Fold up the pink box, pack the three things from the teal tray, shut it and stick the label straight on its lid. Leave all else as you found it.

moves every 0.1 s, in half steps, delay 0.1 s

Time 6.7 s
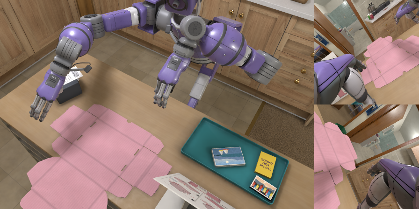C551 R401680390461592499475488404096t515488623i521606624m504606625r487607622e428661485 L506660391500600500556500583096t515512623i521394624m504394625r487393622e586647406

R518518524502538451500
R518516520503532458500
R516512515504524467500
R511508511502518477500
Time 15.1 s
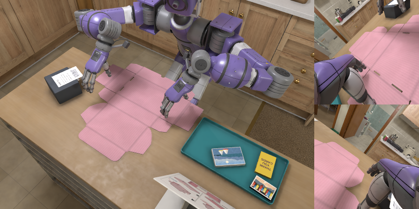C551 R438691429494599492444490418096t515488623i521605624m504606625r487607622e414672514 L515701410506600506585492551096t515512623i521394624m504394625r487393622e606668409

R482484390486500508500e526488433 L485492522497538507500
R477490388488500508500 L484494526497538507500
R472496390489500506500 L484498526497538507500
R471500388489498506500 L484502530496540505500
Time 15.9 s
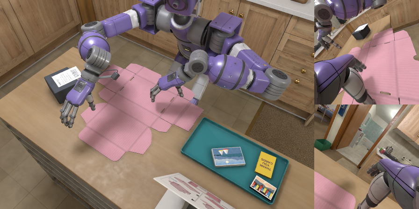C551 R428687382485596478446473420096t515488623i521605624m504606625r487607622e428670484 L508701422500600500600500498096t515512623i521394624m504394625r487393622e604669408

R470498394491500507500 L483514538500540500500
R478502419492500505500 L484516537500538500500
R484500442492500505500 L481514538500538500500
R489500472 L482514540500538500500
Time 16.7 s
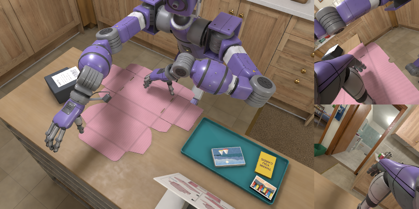C551 R422687360480594472448466422096t515488623i521605624m504606625r487607622e448667467 L501707437500600500585500447096t515512623i521394624m504394625r487393622e590674402

hold
L499500502500500500500
hold
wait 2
B495499500
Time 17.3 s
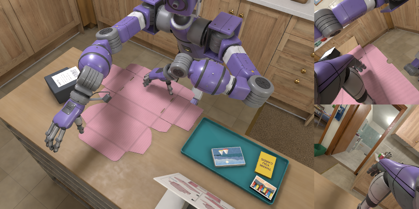C551 R422687360480594472448466422096t515488623i521605624m504606625r487607622e447667467 L500707438500600500583500444096t515512623i521394624m504394625r487393622e588673402

B483499500
B468498500
B458497500
B457497500
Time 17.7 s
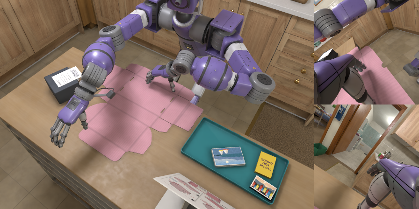C551 R426688367480594472447466422096t515488623i521605624m504606625r487607622e451667472 L505707445500600500583500444096t515512623i521394624m504394625r487393622e591673407

B468498500
B485499500
hold
hold
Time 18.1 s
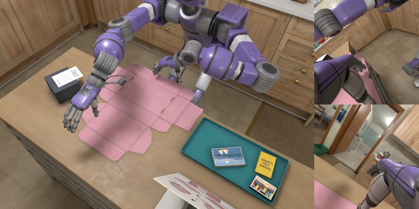C551 R432686378480594471448465422096t515488623i521605624m504606625r487607622e458667484 L511707456500600499583500444096t515512623i521394624m504394625r487393622e599673419

hold
hold
hold
hold
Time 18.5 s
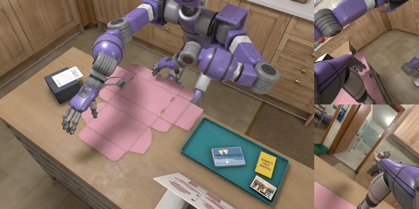C551 R432687377480594472448466422096t515488623i521605624m504606625r487607622e457667483 L510707455500600500583500444096t515512623i521394624m504394625r487393622e598673419

Ri500498501
Rt517508502i501506498m500503500r500501500
Rt548539497i502520490m500516497r499508497
Rt559569480i504528483m500529491r498521491
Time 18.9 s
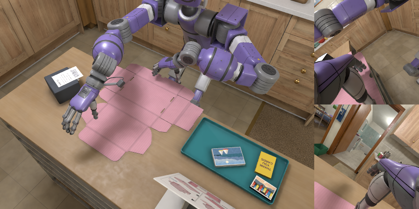C551 R432687377480594472448466422096t526492625i522609623m504609625r487608621e457667483 L510707455500600500583500444096t515512623i521394624m504394625r487393622e598673419

Rt536588460i505530476m500537482r497525486
Rt494580455i503519483m500529481r496526482
Rt477550471i502509491
Rt486517490i500501498r499506495
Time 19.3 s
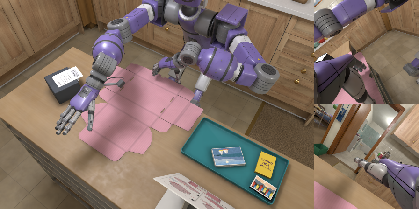C551 R432687377480594472448466422039t571592580i526642599m504650606r483639604e457667484 L510707455500600500583500444096t515512623i521394624m504394625r487393622e598673419

Rt494504499i499491507m501498502r500499500
Rt501499501i498470514m501479513r501488508
Rt502497503i497451509m501453515r502467513
Rt501497503i498455500m500443504r503450506
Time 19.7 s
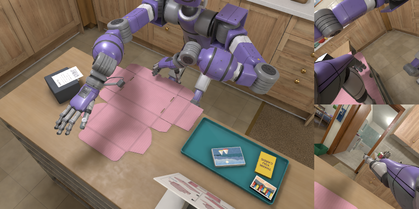C551 R432687377480594472448466422014t561600576i525620611m505638614r484633607e457667484 L510707455500600500583500444096t515512623i521394624m504394625r487393622e598673419

Rt503497502i499470492m500458494r503454496
Rt503498500m500480493r501474493
Rt502498501m500493496
Rr500496498
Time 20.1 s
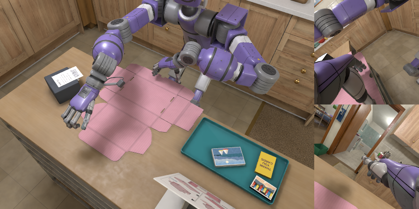C551 R432687377480594472448466422000t564597579i523581605m505586612r487581608e457667484 L510707455500600500583500444096t515512623i521394624m504394625r487393622e598673419

R501502498
R502512494 L503508497
R505526487 L507516494
R507540481497500501500 L507520492
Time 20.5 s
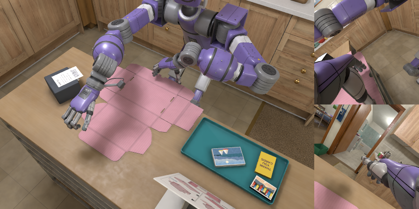C551 R432689376480594472448466422000t564596580i523580605m505584611r487578606e458667483 L511708454500600500583500444096t515512623i521394624m504394625r487393622e598674419

R508548479 L507520492
R505554487 L507520492
R505552493501502498500 L507518494
R503548499 L507520494
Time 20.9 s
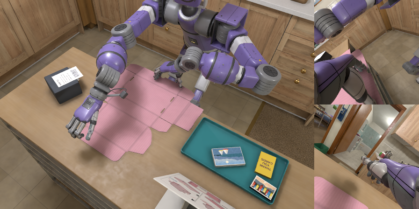C551 R433699373480594471448465423000t564596580i523580605m505584611r487578606e461672481 L512712453499600500583500444096t515512623i521394624m504392625r487393622e601676419

R503540499 L507520492
R499530502 L505514493501500498500
R501520503503500499500 Lm500503500
R506506511507500494500
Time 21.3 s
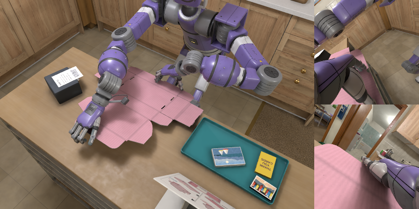C551 R434706373480594471447465423000t564596580i523580605m505584611r487578606e461676481 L513715452500600500583500443096t515512623i521394624m504392625r488393621e603677420

R515496521512498492500
R517490524514498492500 Lm500502501
R515490523512500492500 Lm500502501
R514492520512500492500
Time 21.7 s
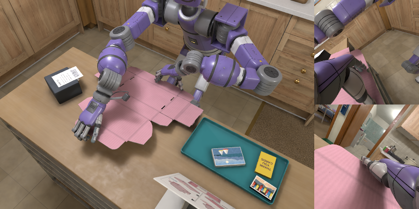C551 R436706377485597479446474420000t564596580i523580605m505584611r487578606e459676482 L513715452500600500582500443096t515512623i521394624m504394625r488393621e603678420

R511494517511500494500 L500498500
R507496509 L500484500
L498468499498500499500
L493458491494500504500m500499500
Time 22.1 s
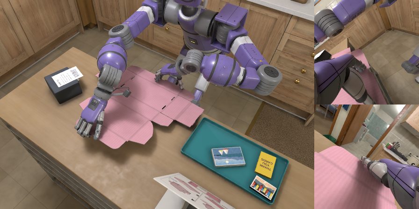C551 R439705380489598484445481419000t564596580i523580605m505584611r487578606e458674483 L513713452500600500583500444096t515512623i521394624m504395626r488393622e603677420

L484458481487500510500
L474468466479500515500
L467480457473500520500e498486499
L462486453470500523500
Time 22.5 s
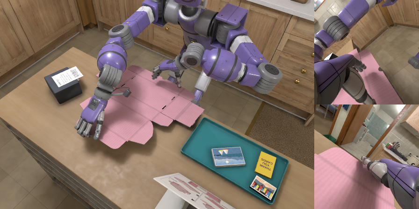C551 R439705380489598484445481419000t564596580i523580605m505584611r487578606e458674483 L509705446492599489582501443096t515512623i521394624m504394626r488393622e601674420

L462490453469500524500
L464492454469502524500
L466496455469502524500
L470502461469500524500
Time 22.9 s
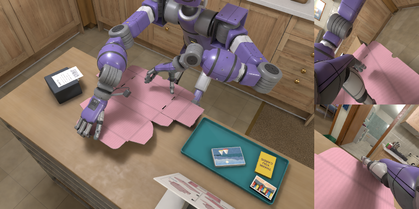C551 R439705380489598484445481419000t564596580i523580605m505584611r487578606e458674483 L500703435475591468582502443096t515512623i521394624m504394626r488393622e601673419

L474510466470500523500
L478516468468500522500
L481520471471502521500
L489530483479502515500
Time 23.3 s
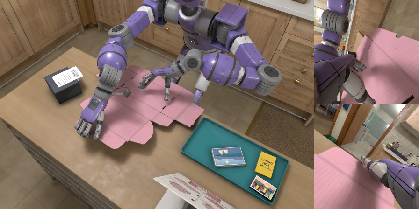C551 R439705380489598484445481419000t564596580i523580605m505584611r487578606e458674483 L495705427462577449581502442096t515512623i521394624m504394626r488393622e602677420

L496538494490500509500e511520504
L500538500497500503500
L501534503
L503524503500500500500
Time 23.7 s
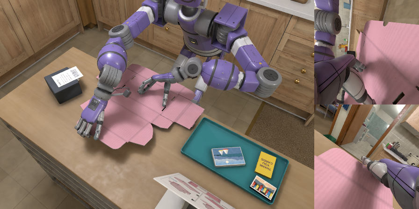C551 R439705380489598484445481419000t564596580i523580605m505584611r487578606e458674483 L493711426457571444581503441096t514512623i520394624m504394626r488393622e604681421

Ri500501500
Lt503500500
Lt505500501
Li504500501
Lt506499501
R504486512501502498500e486488509 Li505500501
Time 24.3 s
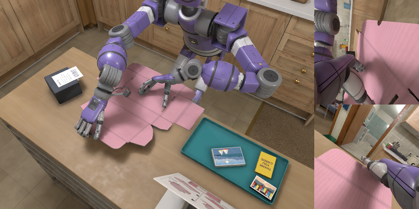C551 R439705380489598484445481419000t564596580i523581605m505584611r487578606e458674483 L494712426456570444581504441096t512513623i518394624m504394626r488393622e605683421

R511460532503502497500 Lt507499501
R516434543506502496500 Li506501501
R521422540509500493500i499499500 Lt507499501i506501501
R528414539513500490500r500499499 Li506502501
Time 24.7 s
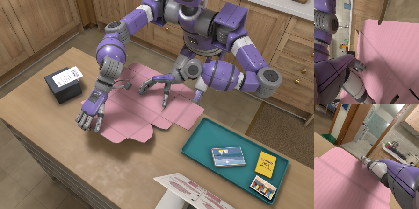C551 R440697386490599486444483419000t564596580i523582605m505584611r487579606e453671486 L494712426456570444581504441096t513512623i519393623m504394626r488393622e605682421

R532412545514500491500i500498500 Lt507500500i506503501
R538414551514500491500
R540420556514500492500r500499500 Lt507500500
R543428562511500494500e488458521 Li505502501e498504499
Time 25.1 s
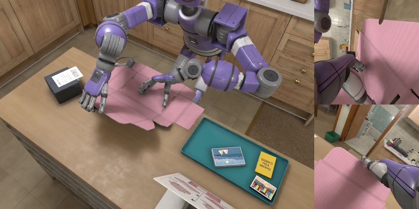C551 R447679396497600495443495418000t564596580i523581605m505584611r487579606e453661487 L493712426456570444581504441096t515513623i521394624m504394626r488393622e605682421

R547436567i500499500e478466528
R544452564e477478527 Lt507499501
R534470550r501498500
R520482531
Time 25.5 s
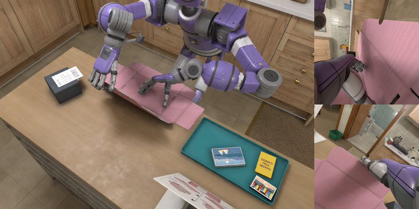C551 R457666409500600500443500418000t564596580i523580605m505584611r487579606e449654492 L494712426455570444581504441096t515513623i521393624m504394626r488393622e605683421

R509492514 Lt507499500i505503501
hold
Rr499499500
Ri500501500 Li505503501
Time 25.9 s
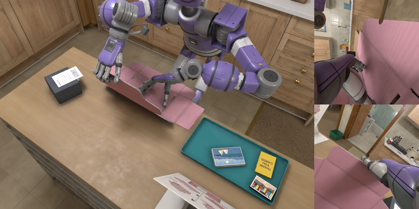C551 R460664414500600500443500418000t564596580i523580605m505584611r488578606e448653494 L493712426455570444581504441096t515512623i521394624m504394626r488393622e605683421

Lt508499500
Lt508498501
Rr500499499 Lt508497501
Lt507496501
Re499500502 Lt509496501i504503501e497498501
L503514499t509495501
